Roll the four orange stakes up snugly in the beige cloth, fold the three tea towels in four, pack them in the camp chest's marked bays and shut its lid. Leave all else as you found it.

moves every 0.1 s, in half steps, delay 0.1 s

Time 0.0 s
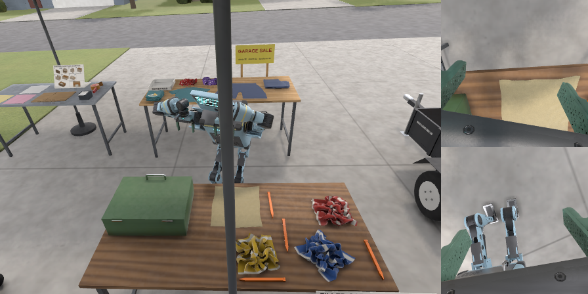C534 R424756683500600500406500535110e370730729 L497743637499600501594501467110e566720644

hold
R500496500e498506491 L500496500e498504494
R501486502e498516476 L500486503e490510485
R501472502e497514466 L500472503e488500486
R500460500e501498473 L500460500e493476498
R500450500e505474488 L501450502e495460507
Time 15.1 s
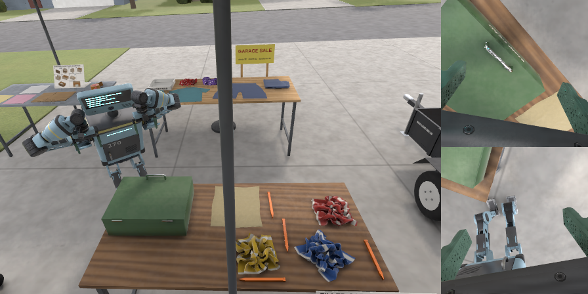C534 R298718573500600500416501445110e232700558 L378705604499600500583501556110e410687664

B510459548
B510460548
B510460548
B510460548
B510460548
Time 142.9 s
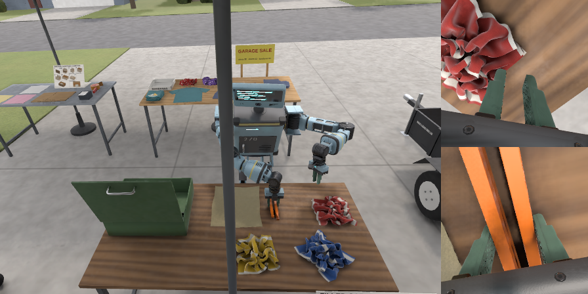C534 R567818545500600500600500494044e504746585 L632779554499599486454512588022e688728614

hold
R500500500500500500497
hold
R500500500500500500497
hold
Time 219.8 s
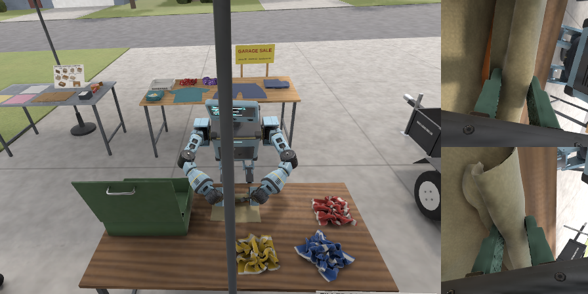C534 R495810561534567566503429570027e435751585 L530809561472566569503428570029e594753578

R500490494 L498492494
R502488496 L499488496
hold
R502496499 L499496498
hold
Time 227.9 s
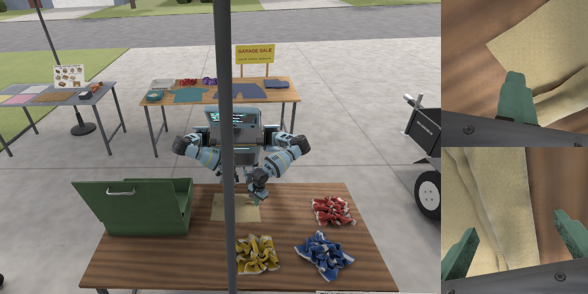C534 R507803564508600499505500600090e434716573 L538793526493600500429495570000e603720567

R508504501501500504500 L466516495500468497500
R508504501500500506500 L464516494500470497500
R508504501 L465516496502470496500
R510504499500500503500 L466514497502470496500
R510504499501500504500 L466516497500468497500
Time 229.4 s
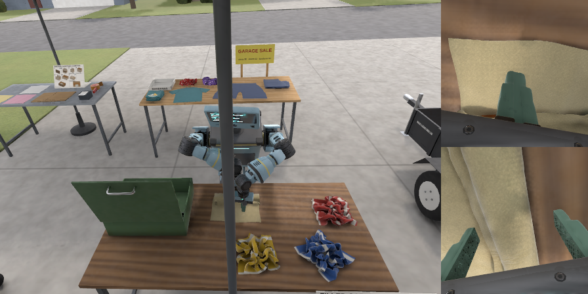C534 R511806564500600500505500600090e444716571 L519802524500600500402500521000e581722562

R500514500 L479516500498494501500
R500514500 L476518500498494501500
R500514500 L476518500500494500500
R500516500 L476518500500494500500
R500516500 L477518501498494501500
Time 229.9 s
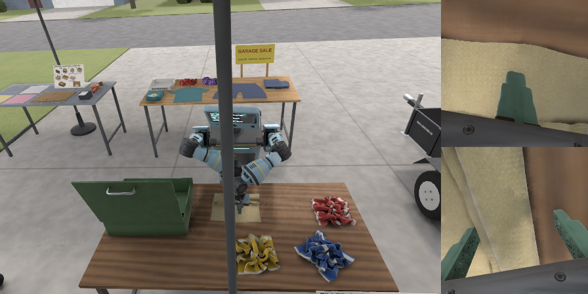C534 R511810564500600500505500600090e444718570 L513807524500600500401500516000e575726561

R500518500 L482520500498496501500
R500520500 L487524500
R500522500 L492528499e485512497
R500522500 L492528499
R500520500 L493522501
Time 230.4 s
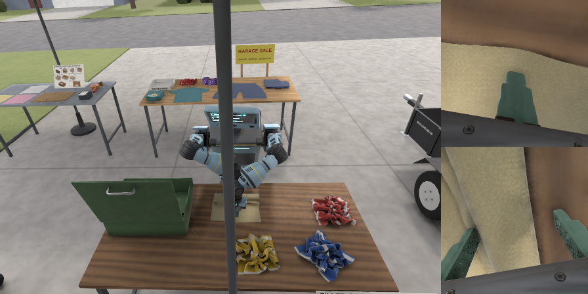C534 R512815564500600500505500600090e445721569 L510813524500600500401500514000e571728561

R498518501 L497516500
R500508500
L500502500
hold
hold
L500500500
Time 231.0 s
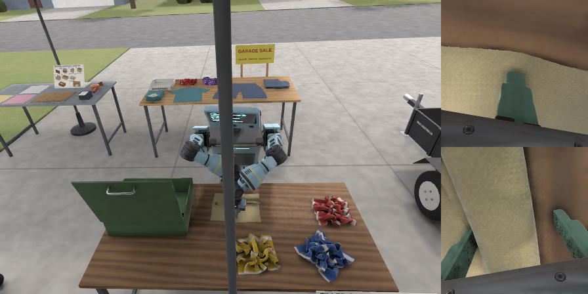C534 R511817564500600500505500600090e446723568 L509816524499600500401500514000e570730560

L500504500
L500508500
L500510500
L500508500
L500508500
L500510500
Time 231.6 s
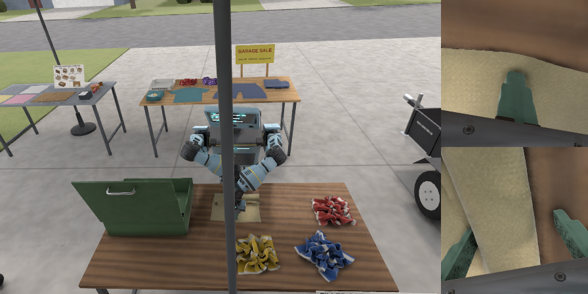C534 R511817564500600500505500600090e446723568 L509818524499600500401499514000e570731560

L500510500
L500500500
hold
hold
hold
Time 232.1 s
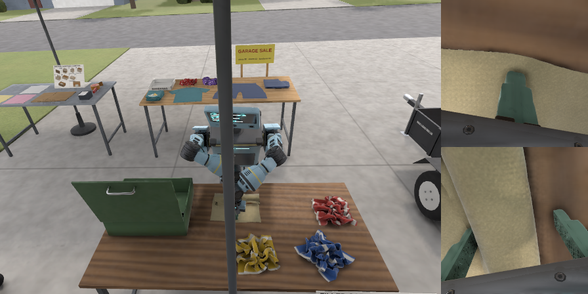C534 R511817564500600500505500600090e446723568 L509818524499600500401499514000e570732560

hold
hold
hold
L500502500
L500504500
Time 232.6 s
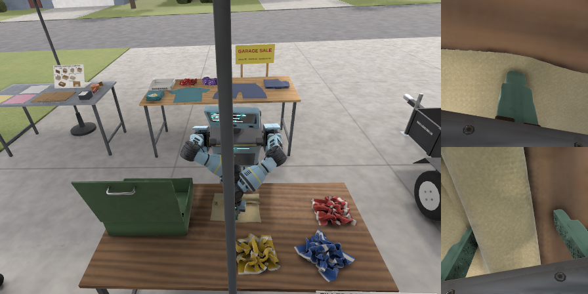C534 R511817564500600500505500600090e446723568 L509818524499600500401499514000e570732560

hold
L500506500
L499506496
L499506490
L500506487
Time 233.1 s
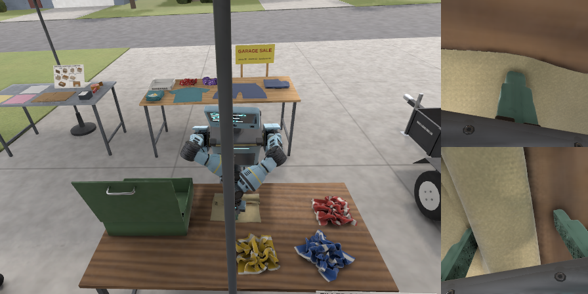C534 R511817564500600500505500600090e446723568 L509818523499600500401499514000e569732560

L500506487
L500504487
L501506486
L500506484
L501504486
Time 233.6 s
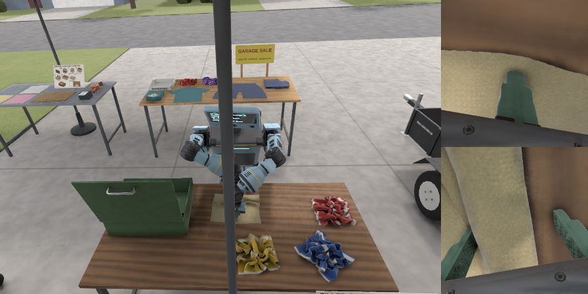C534 R511817564500600500505500600090e446723568 L509818521499600500401499514000e568734560

L501506486
L501506486
L500506487
L500506484
L500506484
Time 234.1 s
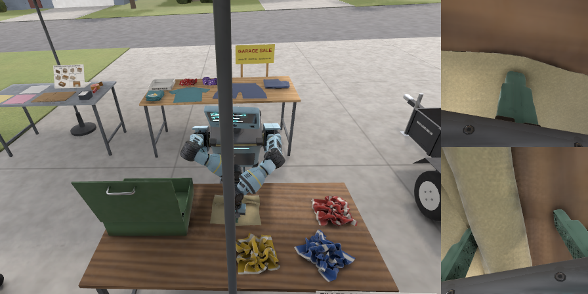C534 R511817564500600500505500600090e446723568 L509818517499600500401499514000e567736559

L501506486
L500506487
L500506487
L501506486
L501506486
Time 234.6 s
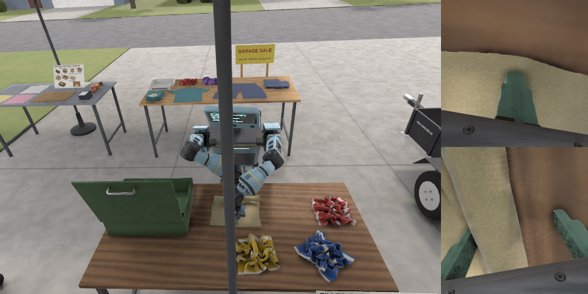C534 R511817564500600500505500600090e446723568 L508818514499600500401499514000e566738559

hold
hold
hold
L500506494
L501504492
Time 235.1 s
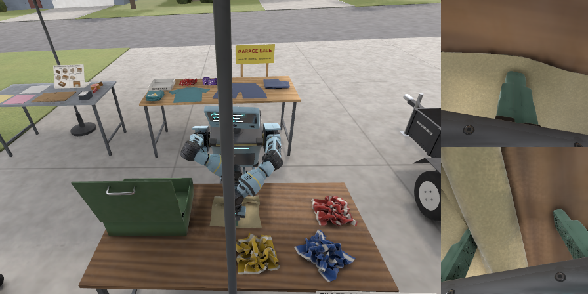C534 R511817564500600500505500600090e446723568 L508818513499600500401499514000e565739559

L501504489
L500506487
hold
hold
hold
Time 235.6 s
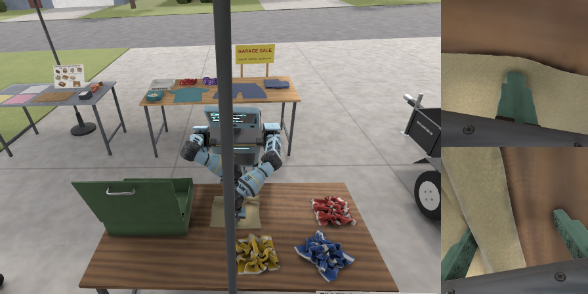C534 R511817564500600500505500600090e446723568 L508818511499600500401499514000e564740559

L500506494
L499506490
L500506487
L500506487
L501506489499498498500
hold
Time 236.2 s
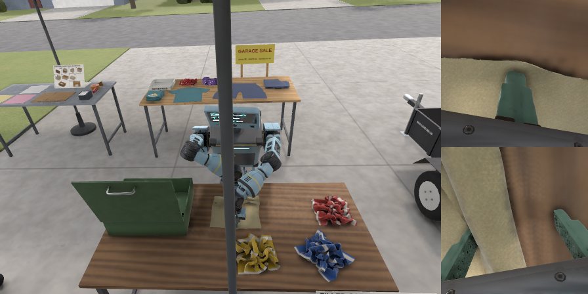C534 R511817564500600499505501600090e446723568 L508818509500600500401500513000e562741559

hold
L502504496498500501536
R500494500 L502498496
R499486498 L500490497
R500476497 L499478498
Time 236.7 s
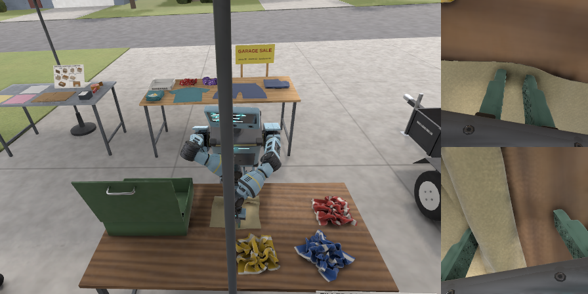C534 R511816564500600500505500600090e446722569 L508818509499600500401499513036e563741559

R499472496 L502470499500502500500
R492474491 L511474501500512500500
R484478487 L520482502502522499500
R478482487 L524484500502530499500
R475484490 L527486501500534500500
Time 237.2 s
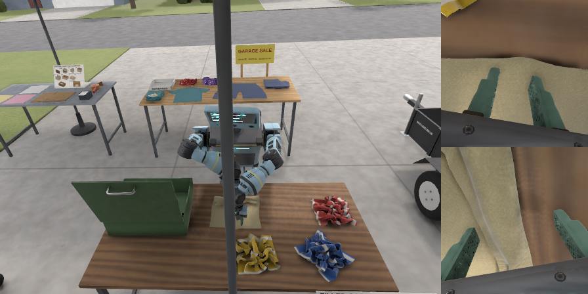C534 R508809562500600500505500600090e441719570 L512811509500600500404500528036e566737559

R474486488 L530488501500536500500
R475486487 L531488502500536500500
R475486487 L531488502500536500500
R477486488 L528488502500532500500
R486492493 L517494501502520499500
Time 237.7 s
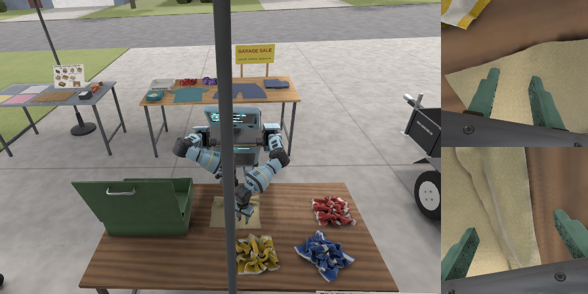C534 R502805559500600500505500600090e434718572 L520808509499600499418500557036e576734559

R495498497
hold
L500500500500500500500
R500500500500500500460 L503498500500502500500
R491494492500500500460 L513492502500514500500
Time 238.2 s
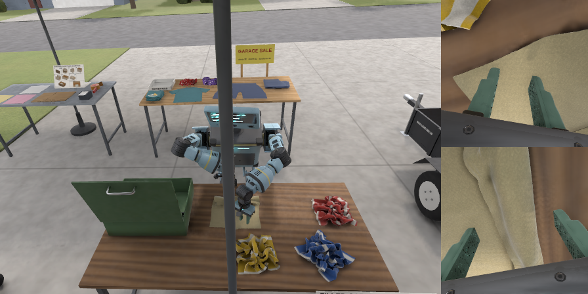C534 R501805558500600500505500600082e433718573 L521807509500600500421500561036e576734559

R479488481502500499460 L522488505500528500500
R472490471502500499469e478498508 L527488503502534499500
R471494459500500500500 L528492502502536499500
R470498447 L525496502500536500500
R469500437 L524498500500536500500
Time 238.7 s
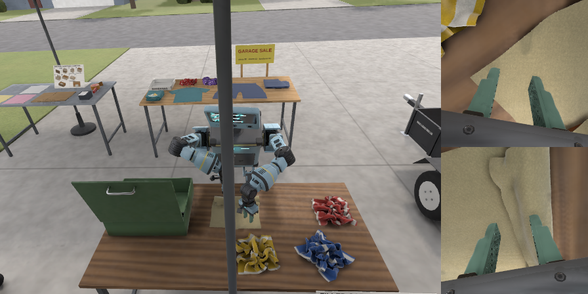C534 R494803549500600500505500600036e427719574 L527805510500600500442500582036e584732559

R467502431 L523500502502536499500
R466502429 L523502502502536499500e517498501
R467504431 L524502503500536500500e521494503
R469502429 L524500503500536500500
R471506433 L521502503500534500500
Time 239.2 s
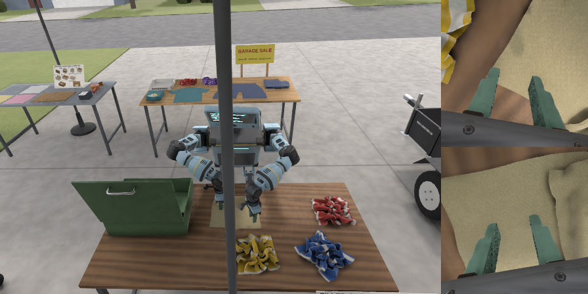C534 R485803532500600501505499600036e425723573 L533805511500600500470500595036e588732560

R474508433 L515504503502534499500
R482518442 L504512502503532500500
R490524451 L494516502503528500500
R494522463 L490516503503522500500
R499516474 L493512504502516499500
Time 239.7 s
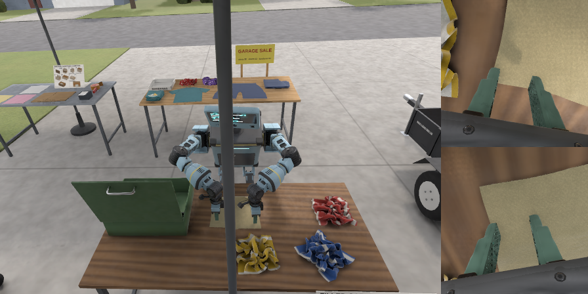C534 R480808516500600501505499600036e429732569 L534808511500600501501499600036e591735559

R500508487 L496506501500508500500
hold
R500500500
hold
R500502500 L500502500
R500514500e504500499 L498514501
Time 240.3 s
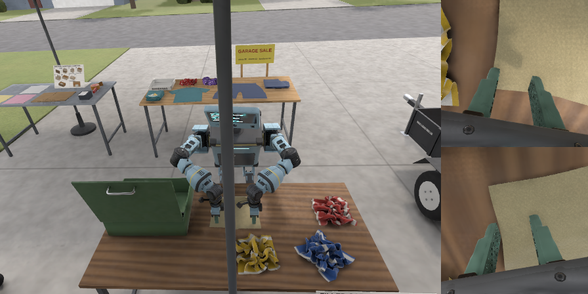C534 R480809514500600500505500600036e429733568 L534809512500600501505499600036e590735559

R500528503 L498528501
R501532504498500501500 L497534503
R501532504 L498532501
R500520503 L498520501
hold
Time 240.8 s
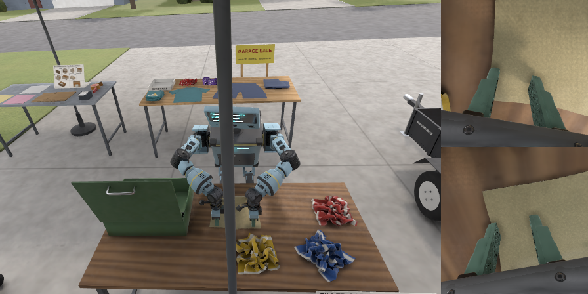C534 R480817515500600500505500600036e430736567 L533816512500600501504499600036e590739558

hold
hold
R500502500
R500504500 L500504500
R500508500 L500508500
R500508500 L500510500
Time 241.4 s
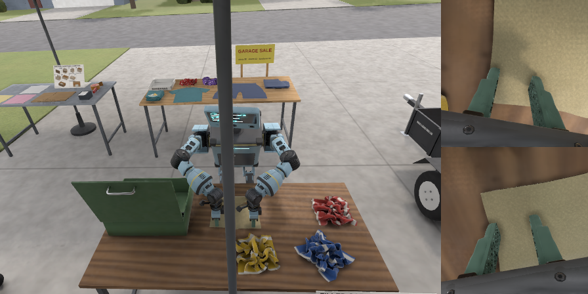C534 R480817515500600500505500600036e430736567 L533817512500600501504499600036e590740558

R500508500 L500508500
R500508500 L500508500
R500500500 L500500500
hold
hold
